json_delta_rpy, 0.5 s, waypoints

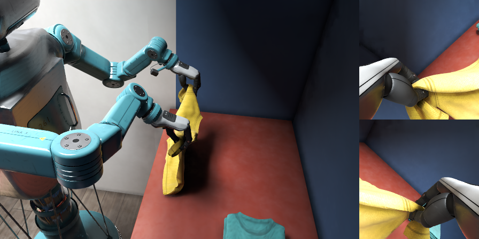R 526 37 248, 21 0 -98, 98 1 21, 0, tips 17 39 124, 21 53 126, 3 46 125. L 525 326 249, 21 0 -98, -98 0 -21, 0, tips 19 -44 123, 23 -55 127, 5 -42 122. Base. Camera 616 -622 886, -11 77 -63, 99 15 1

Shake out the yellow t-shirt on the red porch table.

{"right": {"position": {"x": 17.3, "y": -0.2, "z": -14.2}, "thumb": {"thumb_x": 3.8, "thumb_y": 37.8, "thumb_z": -20.4}, "index": {"index_x": -3.0, "index_y": -29.5, "index_z": -15.7}, "middle": {"middle_x": 2.5, "middle_y": -11.1, "middle_z": -6.8}}, "left": {"position": {"x": 17.0, "y": -0.2, "z": -14.6}, "rotation": {"roll": 0.0, "pitch": 0.1, "yaw": 0.0}, "thumb": {"thumb_x": 1.8, "thumb_y": -32.8, "thumb_z": -19.2}, "index": {"index_x": -5.1, "index_y": 33.4, "index_z": -17.1}, "middle": {"middle_x": 0.4, "middle_y": 6.6, "middle_z": -4.4}}, "base": {"forward": 0.1, "left": 0.0, "turn_left": 0.0}}
